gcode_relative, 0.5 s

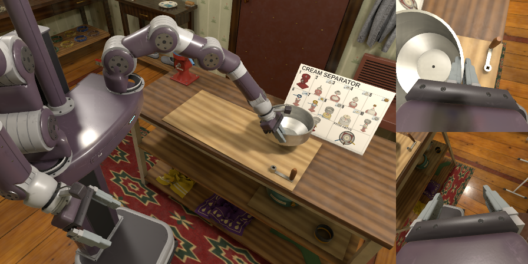R 269 -253 309, 64 24 -73, 35 -94 0, 94. L 626 413 132, 62 3 -78, -20 -96 -19, 11. Base. Camera 591 -501 933, -26 69 -68, 93 36 1

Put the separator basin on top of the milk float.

T1 G91 G1 X-0.4 Y0.1 Z0.1
T2 G91 G1 X-72.3 Y54.7 Z63.0 A0.3 B0.2 C7.7 S0.0
